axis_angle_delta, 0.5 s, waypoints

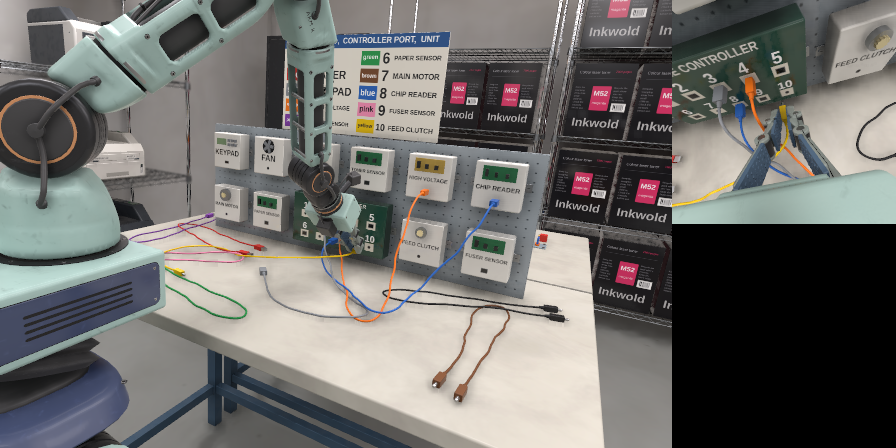R 627 -115 74, 74 1 -67, 1 -100 0, 11. Base. Camera -257 -544 369, 85 46 -24, 49 -87 7

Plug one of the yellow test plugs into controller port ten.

position: 0.9 -1.2 -0.1; rotation: -0.06 -0.93 0.37 1.2; gripper: 0.0
base: 0.0 0.0 0.0
